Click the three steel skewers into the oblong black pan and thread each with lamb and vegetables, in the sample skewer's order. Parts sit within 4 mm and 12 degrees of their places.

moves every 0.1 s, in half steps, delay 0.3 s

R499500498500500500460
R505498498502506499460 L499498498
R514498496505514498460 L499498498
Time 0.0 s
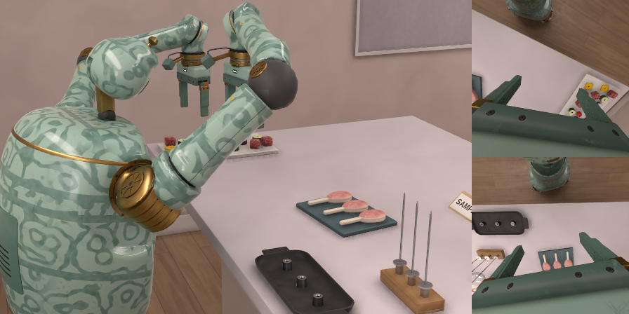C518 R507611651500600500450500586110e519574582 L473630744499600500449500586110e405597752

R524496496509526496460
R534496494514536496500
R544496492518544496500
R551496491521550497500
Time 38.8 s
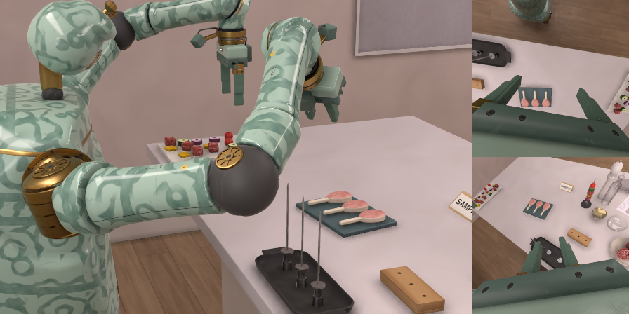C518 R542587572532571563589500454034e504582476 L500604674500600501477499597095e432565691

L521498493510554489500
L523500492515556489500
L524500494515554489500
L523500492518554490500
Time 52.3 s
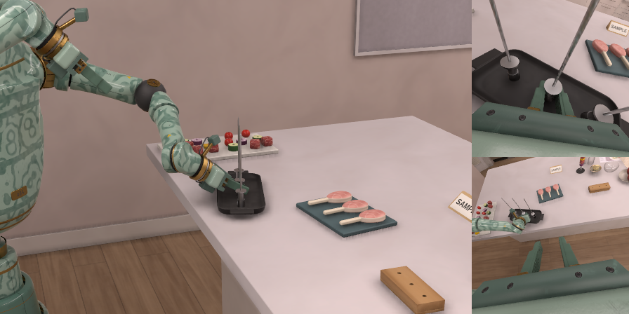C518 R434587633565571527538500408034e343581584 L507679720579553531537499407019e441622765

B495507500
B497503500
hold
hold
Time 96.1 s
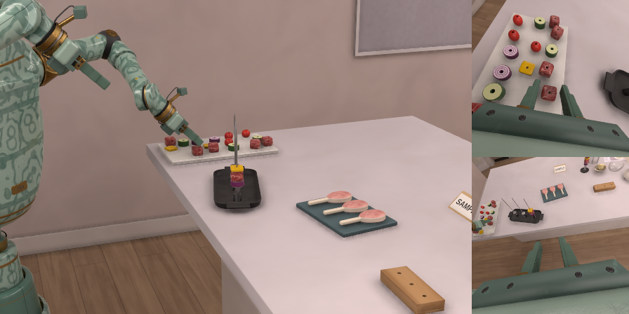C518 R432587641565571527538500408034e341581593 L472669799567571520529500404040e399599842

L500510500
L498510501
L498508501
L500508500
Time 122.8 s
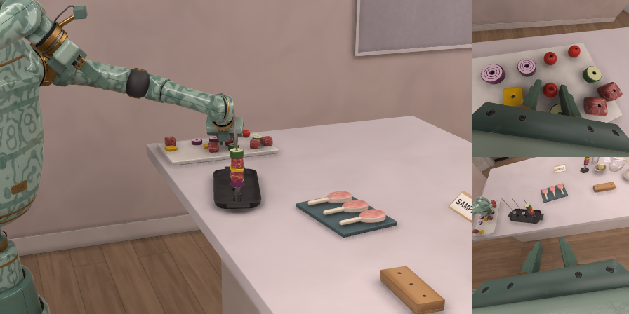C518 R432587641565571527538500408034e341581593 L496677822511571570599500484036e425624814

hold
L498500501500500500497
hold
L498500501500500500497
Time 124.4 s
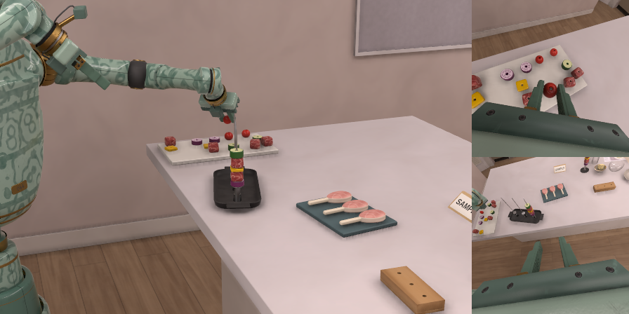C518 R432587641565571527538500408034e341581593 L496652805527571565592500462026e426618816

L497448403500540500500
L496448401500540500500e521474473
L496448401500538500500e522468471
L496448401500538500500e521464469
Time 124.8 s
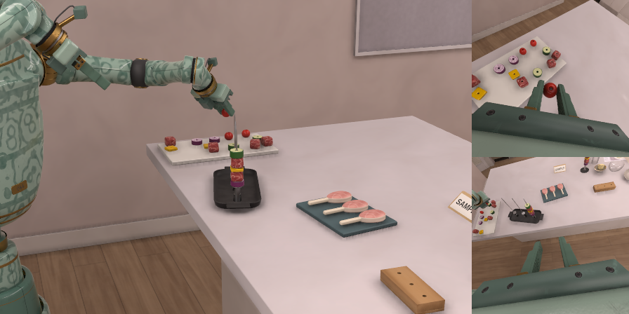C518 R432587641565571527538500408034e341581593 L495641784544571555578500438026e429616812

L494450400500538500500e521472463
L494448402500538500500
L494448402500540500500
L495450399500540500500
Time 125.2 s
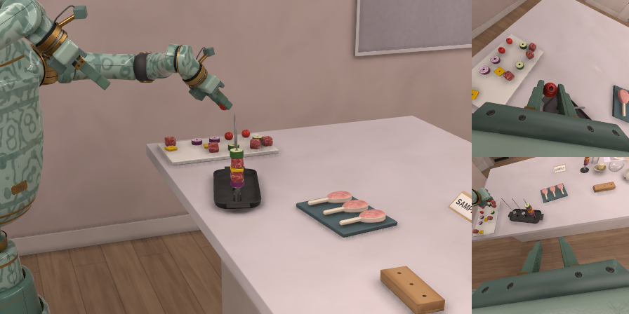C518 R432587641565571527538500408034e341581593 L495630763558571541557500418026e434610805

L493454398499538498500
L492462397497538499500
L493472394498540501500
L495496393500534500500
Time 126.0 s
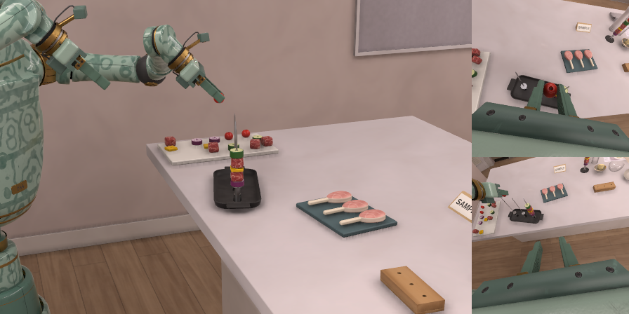C518 R432587641565571527538500408034e341581593 L492617719570571505506500400026e441607782

L498516486
hold
hold
L498498501
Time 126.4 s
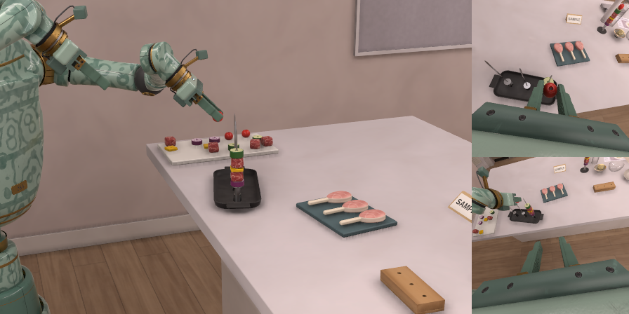C518 R432587641565571527538500408034e341581593 L492625707571570502502500400026e441612772

L511500500
L533502501
L547504503
L549504503
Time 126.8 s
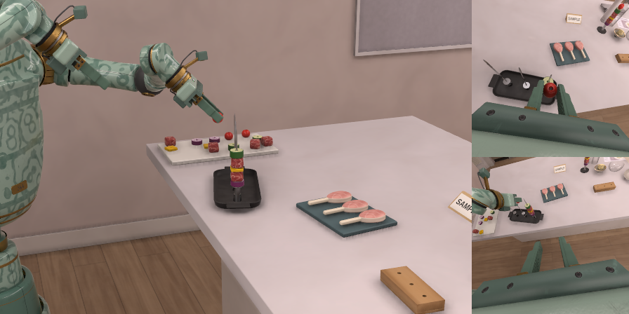C518 R432587641565571527538500408034e341581593 L492625707571570502502500400026e441613772

L540506502
L524508500
L511514500
L503520501
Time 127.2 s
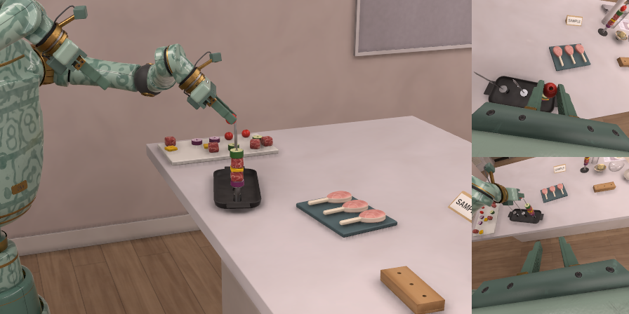C518 R432587641565571527538500408034e341581593 L502626707571571502502500400026e441612770

L501532502
L500546500
L500554500
L498558501
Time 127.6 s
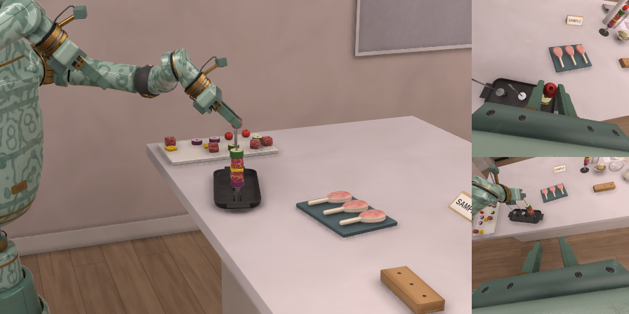C518 R432587641565571527538500408034e341581593 L504630707571570502502500400026e440613770

L498544501
L498522501
hold
hold
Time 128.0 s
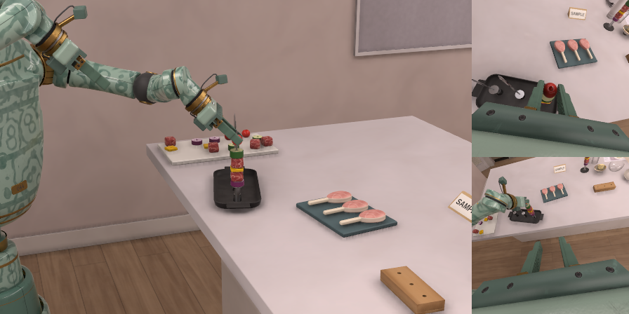C518 R432587641565571527538500408034e341581593 L504642707571570502502500400026e439618771

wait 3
L501498502
hold
hold
L499498503500500500517
hold
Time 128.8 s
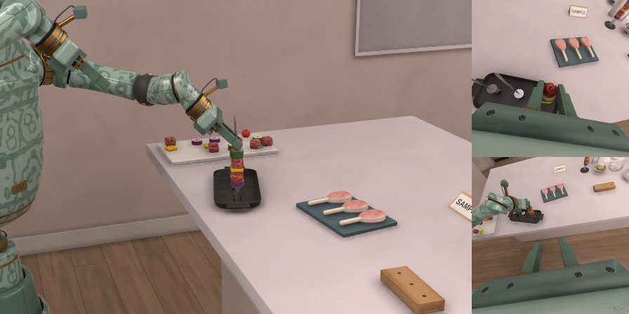C518 R432587641565571527538500408034e341581593 L504643707571570501502500400026e439620772

hold
hold
L496496500
L478488499
L458480503
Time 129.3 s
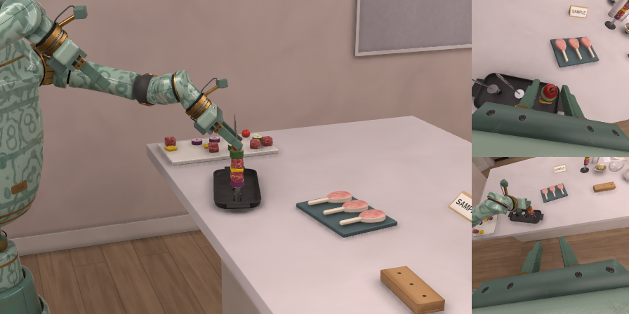C518 R432587641565571527538500408034e341581593 L504643707571570501502500400043e439620772

L439478520500498500500
L431480543500494500500
L452496575501490502500
L479514601501486502500
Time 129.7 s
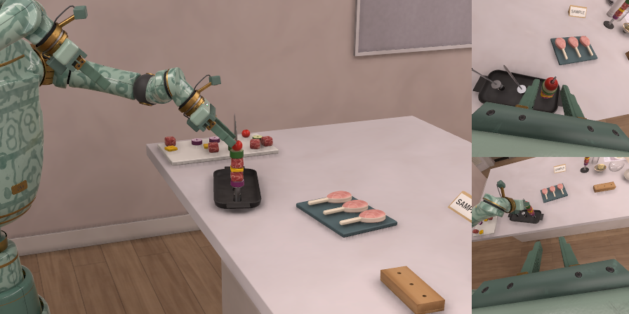C518 R432587641565571527538500408034e341581593 L498640708571570501502500400043e439620773

L494524612501484502500
L497526613500484500500
L496526611500486500500
L495524613500486500500
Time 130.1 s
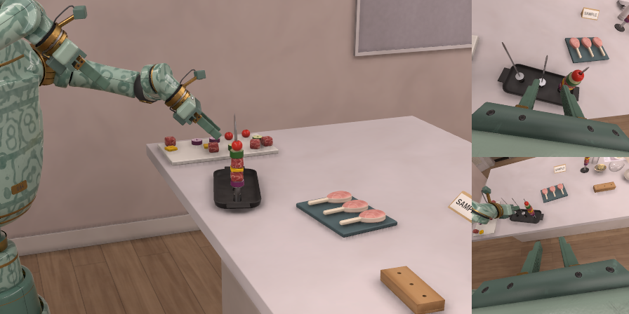C518 R432587641565571527538500408034e341581593 L490641724571571507509500400043e437621786

L495524613501484502500
L496526611501484502500
L495526609500486500500
L495524609502486499500
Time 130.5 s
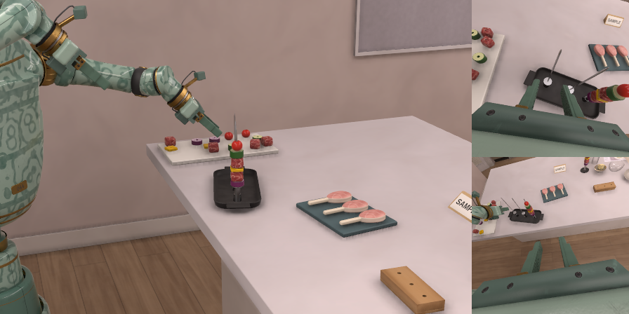C518 R432587641565571527538500408034e341581593 L489646748570570513520499402043e431622806

L494524612500486500500
L495524609500486500500
L495524609500486500500
L495524609501484502500
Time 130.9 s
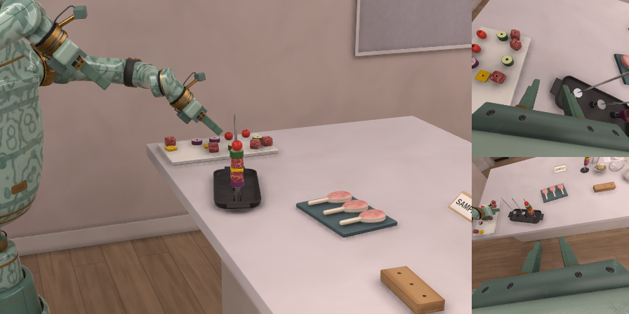C518 R432587641565571527538500408034e341581593 L488652771568570521530500405043e421618823

L493524610501486502500
L494526612500486500500
L493524610500486500500
L495524609500486500500
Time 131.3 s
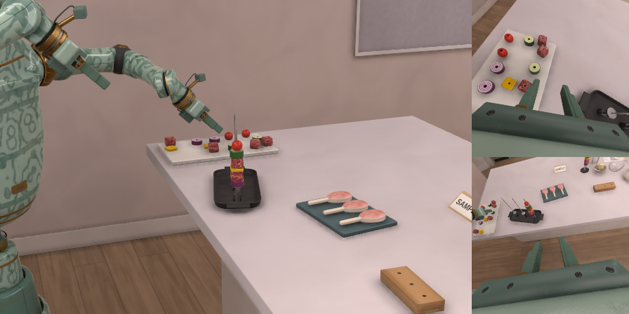C518 R432587641565571527538500408034e341581593 L487657794565571528540500408043e410609835

L494530607500488500500
L494532601500490500500
L495528583
L495522559
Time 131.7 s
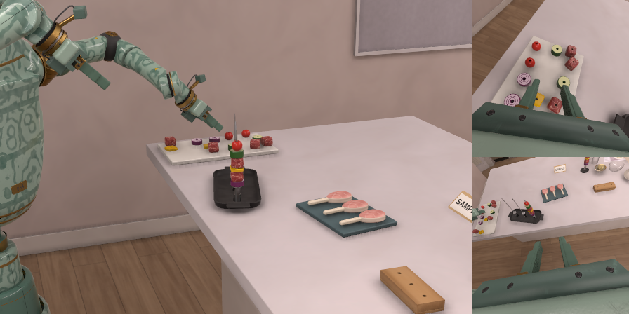C518 R432587641565571527538500408034e341581593 L486662817562571534549500413043e401600841

L498512531
L498504510
hold
hold
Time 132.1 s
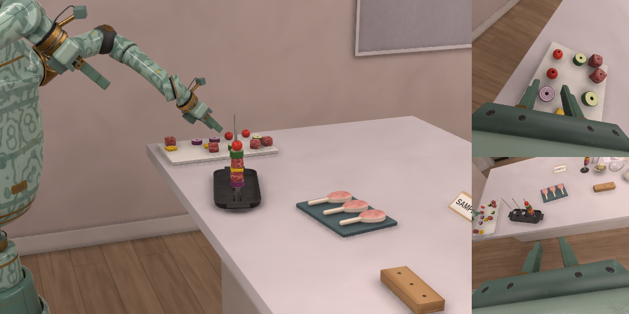C518 R432587641565571527538500408034e341581593 L485668833560571536551500414043e396595843

hold
hold
L502500499
L501500497
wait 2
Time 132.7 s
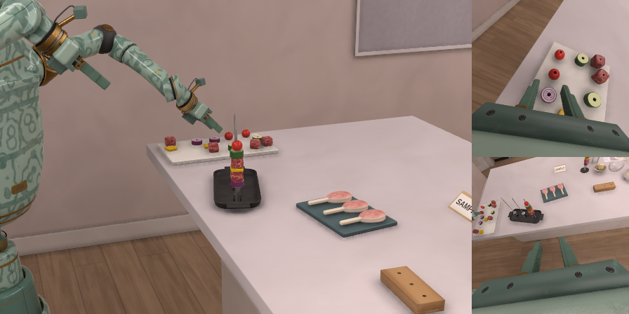C518 R432587641565571527538500408034e341581593 L485669834560571536551500414043e396594843

hold
L500502500
L499506498
L497510497
L497510497
L498510496
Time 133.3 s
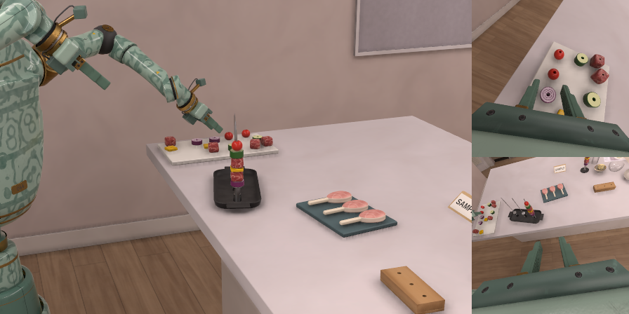C518 R432587641565571527538500408034e341581593 L485669833560571536551500414043e396595843

L499510498
L498510501
L498510501
L498510501
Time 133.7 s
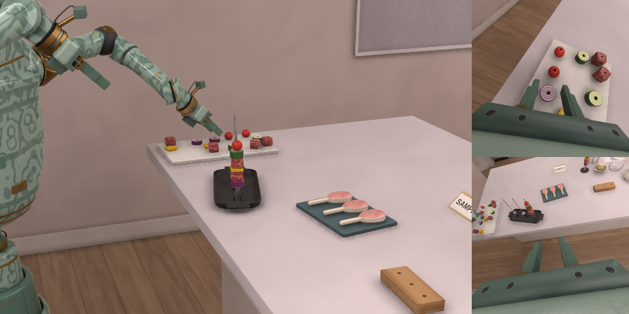C518 R432587641565571527538500408034e341581593 L485671833560571536551500414043e397596843

L500510500
L500510500
L500510500
L498510501
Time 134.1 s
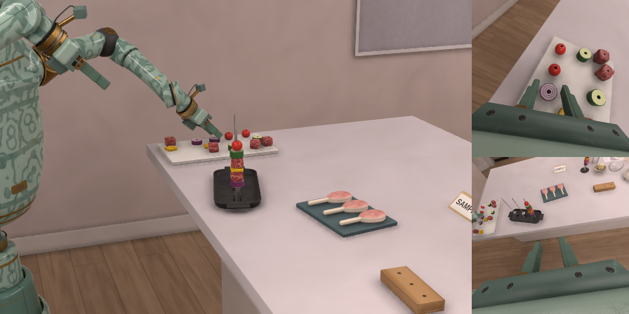C518 R432587641565571527538500408034e341581593 L485673833560571536551500414043e398597843

L498508501
L500506500
hold
hold
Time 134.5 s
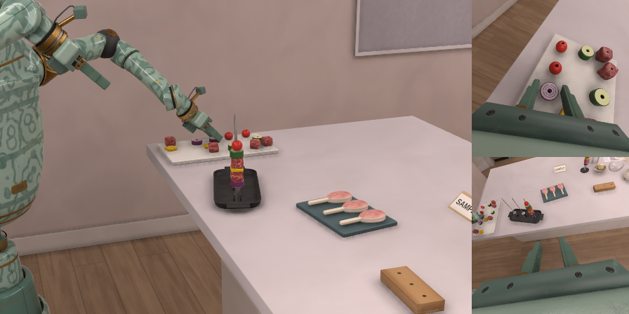C518 R432587641565571527538500408034e341581593 L485676833560571536551500414043e398598843

hold
L497498499502498499497
hold
L500500500500500500497
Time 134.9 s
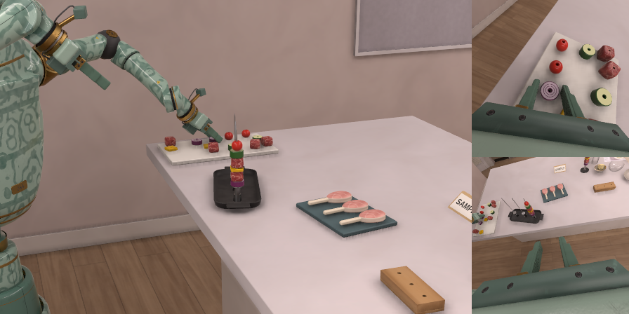C518 R432587641565571527538500408034e341581593 L485677833560571536551500414043e399599842

hold
L500498500500500500497
L498498501
hold
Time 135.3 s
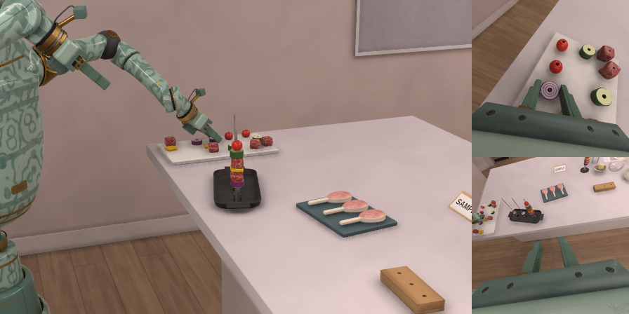C518 R432587641565571527538500408034e341581593 L485677832560571537552500414037e399599842

hold
L499488498
L499466498500500500497
L500440491500502500496
L500418476500502500509
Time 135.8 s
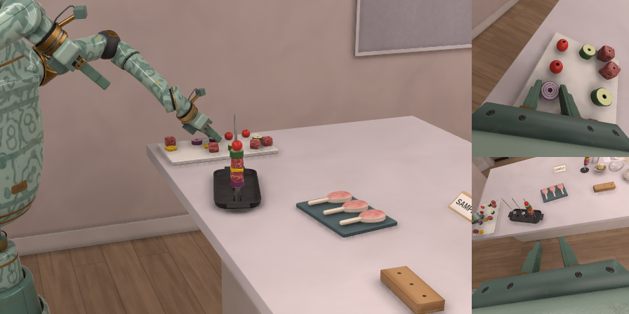C518 R432587641565571527538500408034e341581593 L485677833560571537552500415034e399599842

L502414454500506500500
L504430429500510500500
L505446413500512500500
L506454404500514500500
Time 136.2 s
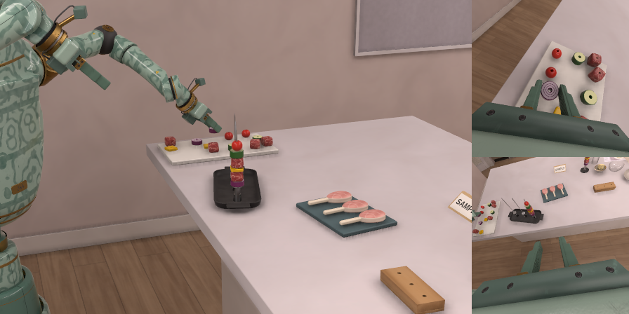C518 R432587641565571527538500408034e341581593 L485665830561571536551500414033e396594843

L507456401500514500500
L506454399500514500500
L504454400498514501500
L504456400499516498500
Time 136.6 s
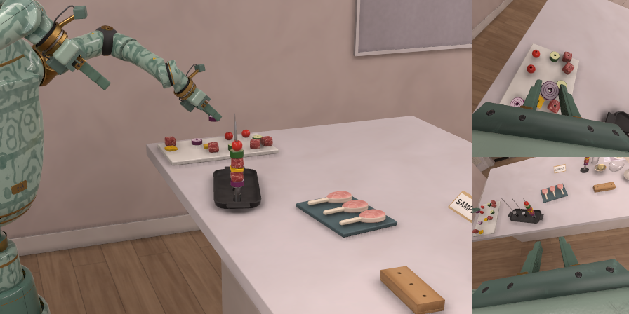C518 R432587641565571527538500408034e341581593 L486653813563571531544500410034e399596842

L505456402499516498500e553540457
L507454401500514500500e560536448
L507454401500514500500
L504456400500514500500
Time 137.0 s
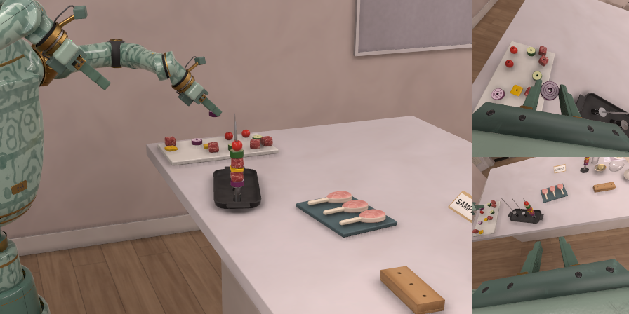C518 R432587641565571527538500408034e341581593 L487643792566571524534500406034e408606837

L504456400500514500500
L504454400500516500500
L504458400500518500500
L505466395499518498500
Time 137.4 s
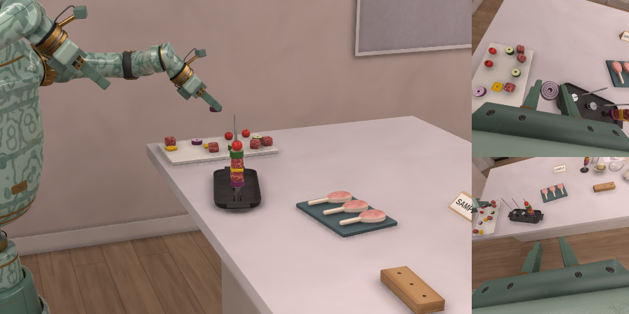C518 R432587641565571527538500408034e341581593 L489634771569571517524500403034e421613824

L504476394499518498500
L504492394500518500500
L504502404500514500500
L503506427499508498500
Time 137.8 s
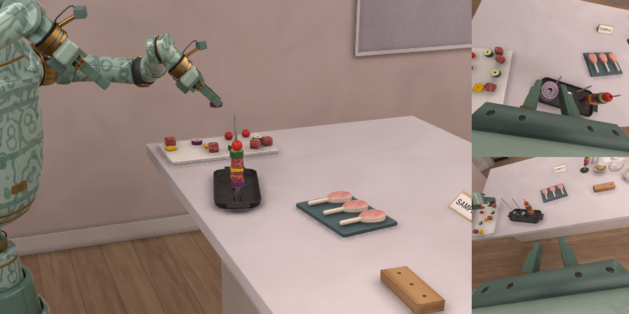C518 R432587641565571527538500408034e341581593 L490625749570571509512500401034e432614807

L502504455
L498502481
L498500496
hold
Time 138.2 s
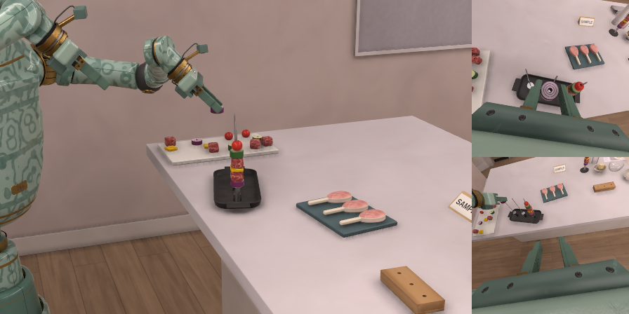C518 R432587641565571527538500408034e341581593 L491625729571571502502501400034e438616792

hold
hold
hold
L499498503
hold
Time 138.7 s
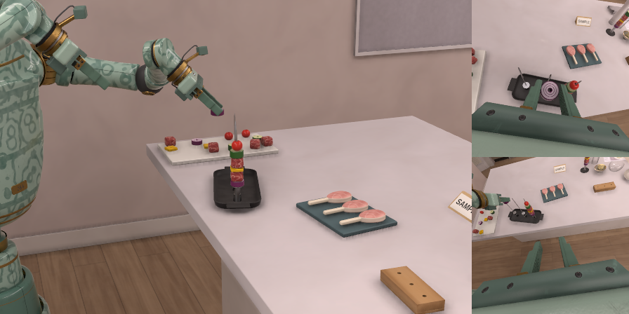C518 R432587641565571527538500408034e341581593 L491625726571571502502500400034e438616790

L499498503
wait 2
L520500502
L542502501
L551504502
